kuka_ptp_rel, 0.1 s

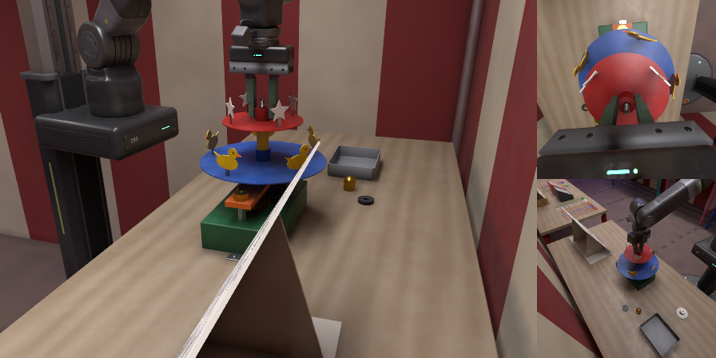R joints 10 42 76 0 61 -109, 586 -162 226, 0 0 -100, -99 -15 0, 28. Torso joints 497. Base. Camera 959 -911 426, -40 83 -38, 90 43 -1

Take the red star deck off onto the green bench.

PTP_REL {A1 -0.02, A2 -0.80, A3 -0.65, A4 0.00, A5 1.45, A6 0.02}
GRIP(18.0)
